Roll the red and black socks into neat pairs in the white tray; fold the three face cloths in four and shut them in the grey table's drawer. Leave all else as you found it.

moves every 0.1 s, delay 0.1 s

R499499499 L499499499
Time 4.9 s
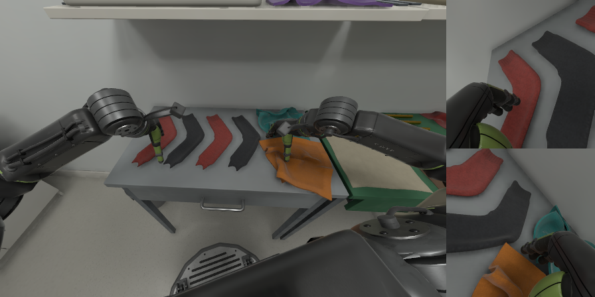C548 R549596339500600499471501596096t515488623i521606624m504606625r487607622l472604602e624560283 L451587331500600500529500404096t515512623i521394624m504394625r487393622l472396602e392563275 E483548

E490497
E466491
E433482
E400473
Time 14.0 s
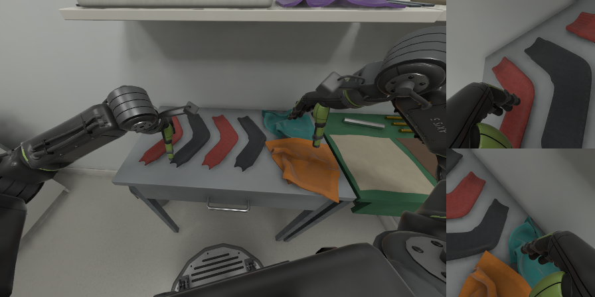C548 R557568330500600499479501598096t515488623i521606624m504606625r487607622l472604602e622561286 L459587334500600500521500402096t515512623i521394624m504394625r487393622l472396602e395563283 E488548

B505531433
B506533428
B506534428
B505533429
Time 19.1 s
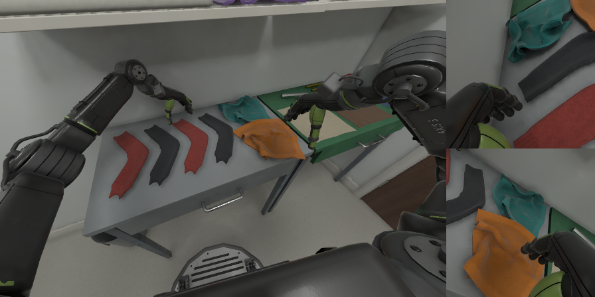C548 R550569328492600495471503596096t515488623i521606624m504606625r487607622l472604602e622561286 L458591377500600500431500428084t515503625i521404625m504404626r488403621l472403606e412562294 E488548

R471503489494491511500e499501502
R468502487493490513500e498503503
R466500484492490516500e499504501
R463498480490490518500e498504502
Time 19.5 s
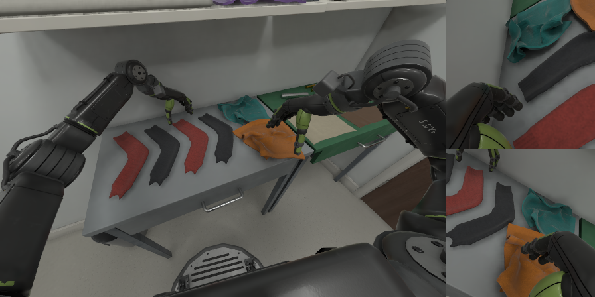C548 R536570322475595482457505590096t515488623i521606624m504606625r487607622l472604602e621563287 L458591377500600500431500428084t515503625i521404625m504404626r488403621l472403606e412562294 E488548

R462495478488490519500e498504503
R461491476486490521500e496502504
R461486475484491523500e498505503
R462481474482492525500e497505503
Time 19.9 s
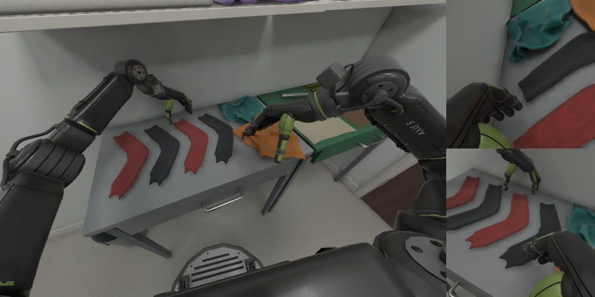C548 R521567313455581462444507582096t515488623i521606624m504606625r487607622l472604602e620564289 L458591377500600500431500428084t515503625i521404625m504404626r488403621l472403606e412562294 E488548

R465476475480494525500e498505503
R468471478478496526500e496506504
R471467483475498527500e496506504
R475464490472500527500e496505504
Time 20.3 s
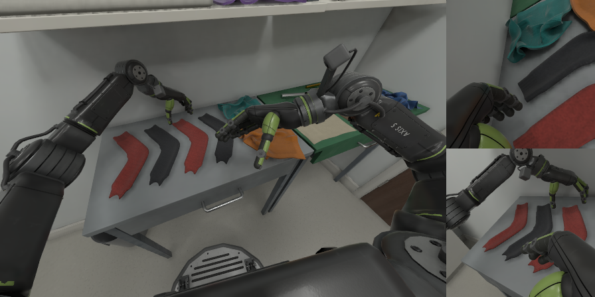C548 R504553301433537436434509574096t515488623i521606624m504606625r487607622l472604602e618566291 L458591377500600500431500428084t515503625i521404625m504404626r488403621l472403606e412562294 E488548

R480462499470502527500e496506504
R484462509468505526500e494507505
R488466519465508524500e496507504
R492473530463510523500e496505504
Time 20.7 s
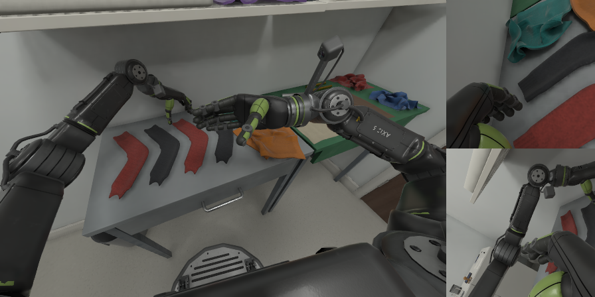C548 R497537304425486435433517573096t515488623i521606624m504606625r487607622l472604602e616569293 L458591377500600500431500428084t515503625i521404625m504404626r488403621l472403606e412562294 E488548

R495482539461512520500
R498491546461514517500
R501498549461516516500
R504502550460517515500e491502509
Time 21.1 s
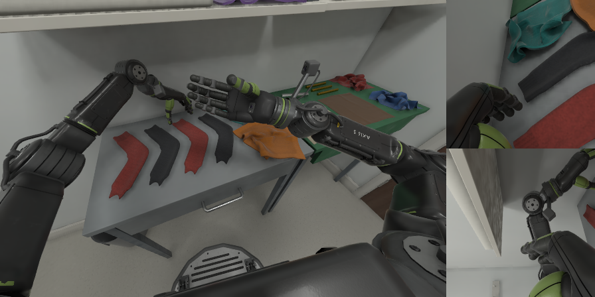C548 R496529323428436473439540569096t515488623i521606624m504606625r487607622l472604602e613571296 L458591377500600500431500428084t515503625i521404625m504404626r488403621l472403606e412562294 E488548

R506505547462516513500e491502510
R507509544462516512500e490500512
R507513539460515512500e486497515
R506521536454513514500e484494517
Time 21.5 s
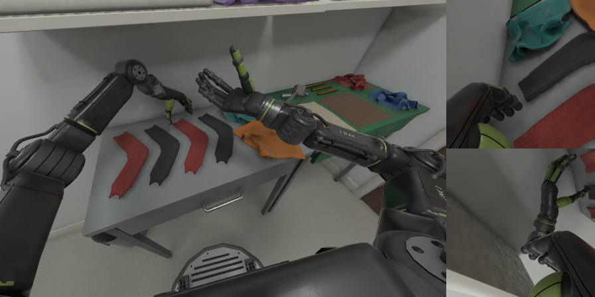C548 R499533346442424531444564552096t515488623i521606624m504606625r487607622l472604602e608572301 L458591377500600500431500428084t515503625i521404625m504404626r488403621l472403606e412562294 E488548

R503531532448511517500e483494518
R499536525446508521500e482495517
R495536515448507523500e483495515
R492533507451507523500e483494514
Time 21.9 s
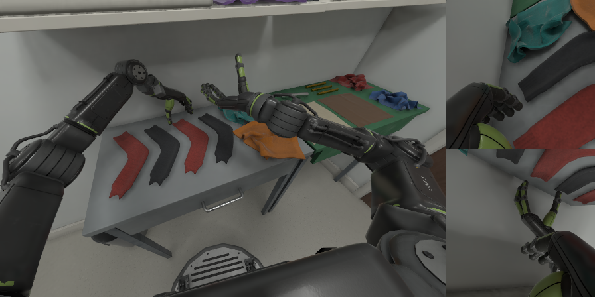C548 R501548361468459585429570506096t515488623i521606624m504606625r487607622l472604602e601569307 L458591377500600500431500428084t515503625i521404625m504404626r488403621l472403606e412562294 E488548

R490530500454507521500e486495512
R489529494455508520500e486495511 L500499498
R489525489458510518500e485493511
R488523484459511515500e485494511
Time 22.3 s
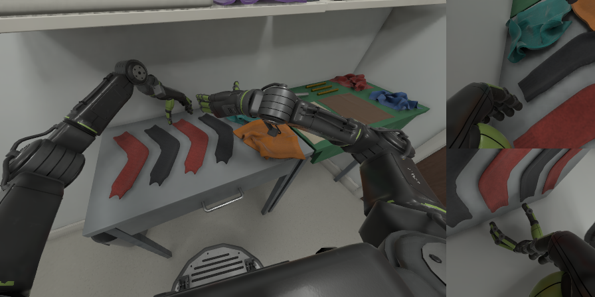C548 R498564361483517597410538478096t515488623i521606624m504606625r487607622l472604602e595567312 L458591376501600500431500428084t515503625i521404625m504404626r488403621l472403606e412562293 E488548

R488519481461511513500e486494510
R489515479464511511500e488495508
R490513477465511509500e489495507
R490509475467512508500e489495507
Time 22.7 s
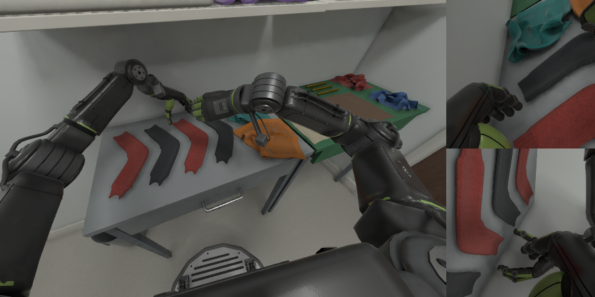C548 R493574352491565575402509481096t515488623i521606624m504606625r487607622l472604602e589565316 L458591376501600500431500428084t515503625i521404625m504404626r488403621l472403606e412562293 E488548

R491507476470512506500e488494507
R492505477473510504500e489494506
R494502477475509502500e490494505
R495500479478509501500e492495504
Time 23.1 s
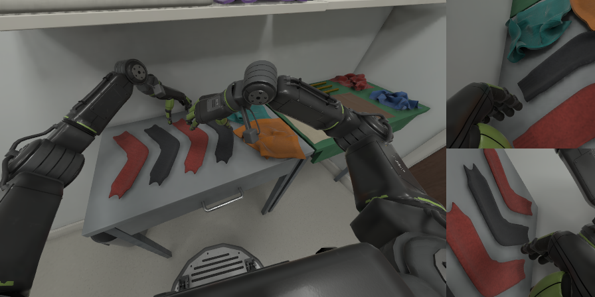C548 R490578340495591541400496497096t515488623i521606624m504606625r487607622l472604602e585561319 L458591376501600500431500428084t515503625i521404625m504404626r488403621l472403606e412562293 E488548

R495499481481509501500e491496504
R496499482483508500500e494496503
R497498484485506499500
R498497487488505499500
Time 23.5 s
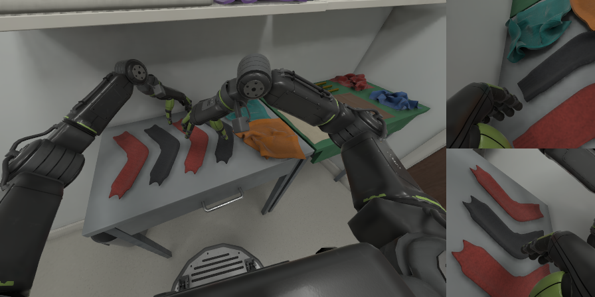C548 R488579331498599515401497511096t515488623i521606624m504606625r487607622l472604602e582560320 L458591376501600500431500428084t515503625i521404625m504404626r488403621l472403606e412562293 E488548

R498498489490504499500
R499497492493504500500
R499498495495502500500
R500499497
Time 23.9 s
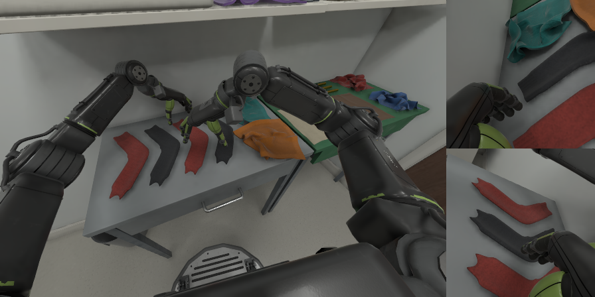C548 R488578327500600501401499517096t515488623i521606624m504606625r487607622l472604602e581560321 L458592376501600500431500428084t515503625i521404625m504404626r488403621l472403606e412562293 E488548

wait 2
R500499499
hold
R500498499500501500500
R500498498
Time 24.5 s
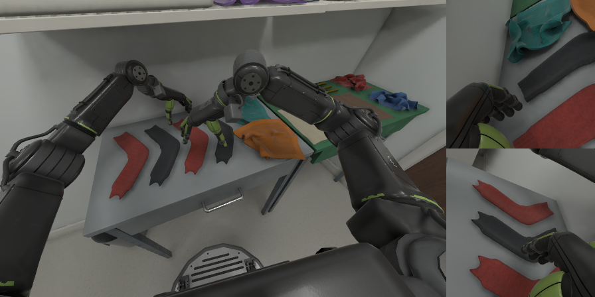C548 R488578327500600500401500517096t515488623i521606624m504606625r487607622l472604602e580560321 L458591376501600500431500428084t515503625i521404625m504404626r488403621l472403606e412562293 E488548

hold
hold
hold
E506501
E526503
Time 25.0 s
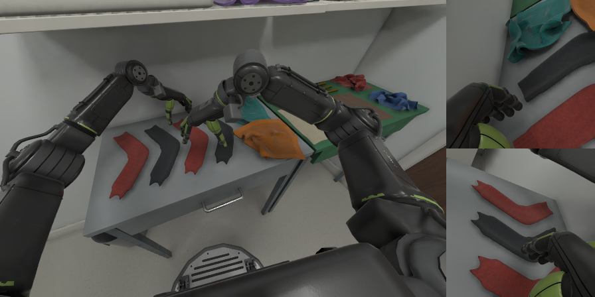C548 R488578326500600500402500518096t515488623i521606624m504606625r487607622l472604602e581560320 L459591377501600500430500428084t515503625i521404625m504404626r488403621l472403606e412562294 E488548

E554505
E576507
E579507
E559505
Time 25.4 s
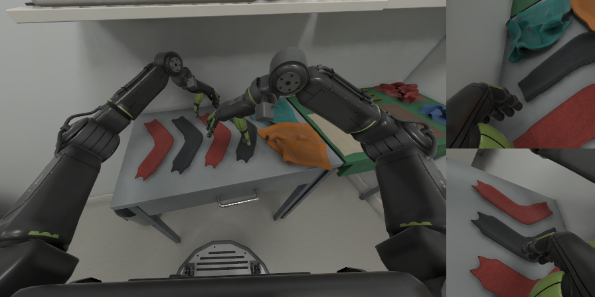C549 R514578327500600500410500543096t515488623i521606624m504606625r487607622l472604602e602560297 L499591383500600500414500449084t515503625i521404625m504404626r488403621l472403606e432562315 E503549

hold
hold
hold
hold
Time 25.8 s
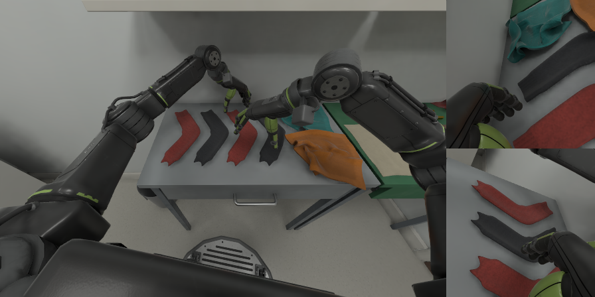C550 R525577325500600500415500553096t515488623i521606624m504606625r487607622l472604602e609559285 L516591382500600500409500459084t515503625i521404625m504404626r488403621l472403606e442562323 E510550

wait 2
R495504502500499500500t500502501i500498501m500498500r500498500l500498501 L500500499
R490510505500498500500t500505501i500497501r500495500l500496502
R488513505500498500500t500518504i500491503m500495501r500495500l500497502 L500501500
R489513505501498500500t500505501i500494501m500495500r500495500 L500502500
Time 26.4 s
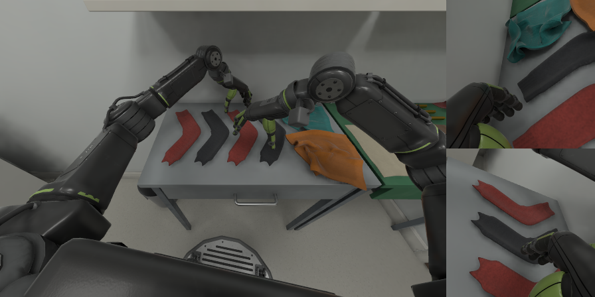C550 R522580326500600500414500552096t515492624i521603625m504605625r488603622l472601604e606561286 L516591383500600500409500459084t515503625i521404625m504404626r488403621l472403606e442562323 E510550

R489512504 L501502499
R490512504500499500500t500497499i500499499m500496500r500496500l500498501 L501502498
R491511504500498500500t500501500i500501500m500499500l500497502 L500502498
R492511504t500514501i500494501m500496500r500497500l500496502 L499503499
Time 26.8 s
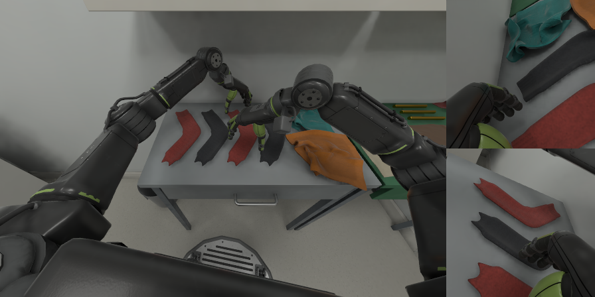C550 R518586329500600500413500550087t515496625i521597626m504599626r488598622l472600605e603564288 L517592382501600500409500459084t515503625i521404625m504404626r488403621l472403606e442563323 E510550

R494511503t500503501i500498501m500499500 L500503499
R495511501500499500500t500513501i500492501m500496500 L500503499
R496510501t500497499i500503499m500499500 L500504499
R497510501t500513500i500495501m500495500 L500504499
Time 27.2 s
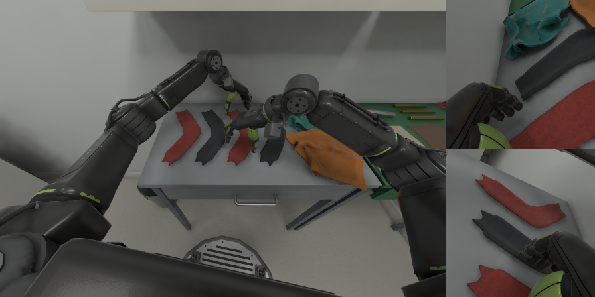C550 R515591330500600500412500548073t515506626i521592627m504596626r488596622l472596606e601567289 L517594382500600500409500459084t515503625i521404625m504404626r488403621l472403606e442564323 E510550

R499510500t500491498i500503499m500499500 L500504499
R500510500t500503500i500498500m500497500e501502499 L500504499
R500509500t500489498i500503498m500502500 L499506499
R499509499t500493499 L499506499e498500500
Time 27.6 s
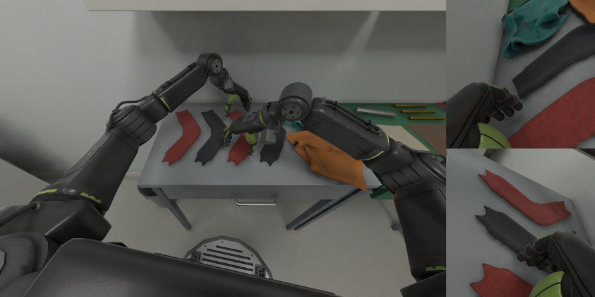C550 R515596330500600500412500548072t515506626i521593627m504593626r488596622l472596606e602568288 L517596382501600500409500459084t515503625i521404625m504404626r488403621l472403606e442565322 E510550

R499508499 L500506499e500499501
R500508499 L500506499
R500509500 L500507499
R500508500 L500506499
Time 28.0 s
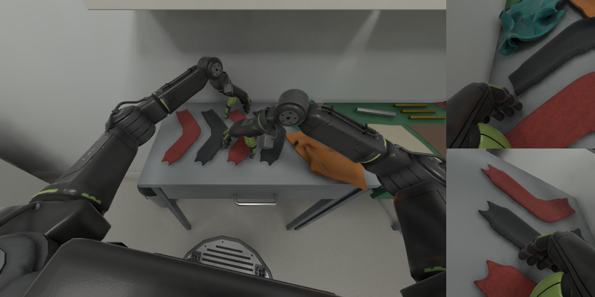C550 R515600330500600500412500548081t515499625i521595625m504595626r488596622l472596606e602570288 L517600382501600500409500459084t515503625i521404625m504404626r488403621l472403606e442565322 E510550

R500504499 L500504499
hold
hold
hold
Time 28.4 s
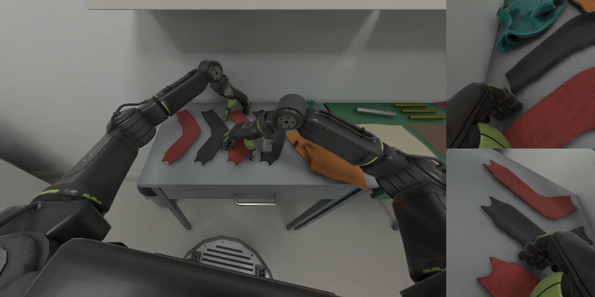C550 R515601330500600500412500548082t515499625i521595625m504595626r488596622l472596606e602571287 L517601382501600500409500459084t515503625i521404625m504404626r488403621l472403606e442566322 E510550

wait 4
R499500499t500503501i500497501m500499500r500498500l500499501 L500500499t500499500i500502500r500502500l500501500
Rt500508501i500495501m500498500r500496500l500497501 Lt500493501i500504501m500502500r500505500l500503501
R500501499t500501500i500498500m500499500 L500501499t500496500i500504500m500504500
Rt500505500i500497500m500499500r500496500l500497501 L500501499i500504500m500505500r500505500l500501501
Rt500500499m500495500r500497500 Lt500499499m500505500
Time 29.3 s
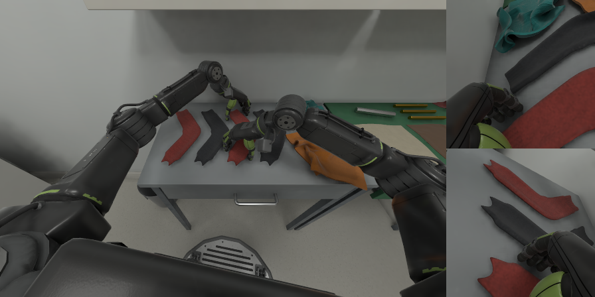C550 R515602330500600500412500548075t515503625i521591626m504594626r488592622l472593608e602571287 L517602383501600500409501459077t515499625i521408626m504406625r488408621l473409609e442566322 E510550

Lt500498500i500502500
Rt500501500i500499500m500499500 Lt500497500i500502500m500502500
Rt500509500i500494500m500498500 Lt500489500i500506500m500504500
Rt501517500i500491500m500496500 Lt500482500i500509500m500505500
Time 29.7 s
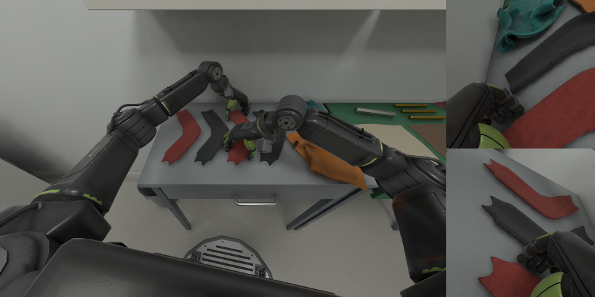C550 R515602331500600500412500548070t515504625i521589626m504591626r488590622l472592608e602571287 L517602383501600500409501459073t515498625i521411626m504408625r488410621l472408608e442566322 E510550

Rt500512500i500493500m500496500r500494500l501496501 Lt501482500i500509500m500506500r500502500l500502501
Rt500509499i500494499m500494499r500490500l501491501 Lt501485499i500509500m500507500r500509500l500509501
Rt500498500m500495500r500488500l500488501 Lt500496499i500505500m500506500r500513500l500512501
Rm500495500r500490500l500490500 Lt500505500i500501500m500505500r500513500l500512500
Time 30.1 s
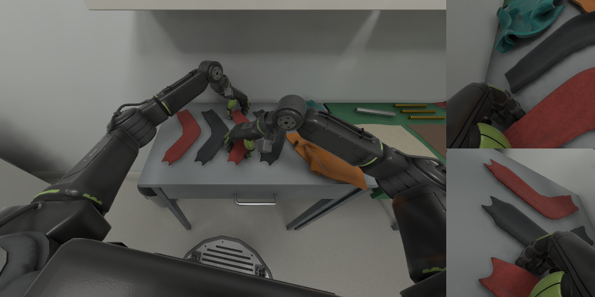C550 R515602331500600500412500548049t515519624i521580625m504585625r488583622l473585609e602571288 L517601383500600500409500459047t516481624i521422626m504416625r488415621l473414610e442566322 E510550

Rr500495500l500495500 Li500498500m500502500r500507500l500506500
Rt500495500i500503501m500501500r500502500l500502501 Lt499508500i500495500m500499500r500499500l500498500
Rt499493500i500506501m500503500r500508500l500508500 Lt500508500i500494500m500496500r500492500l500492500
Rt500493500i500506500m500504500r500509500l501506500 Li500494500m500496500r500490500l500491500
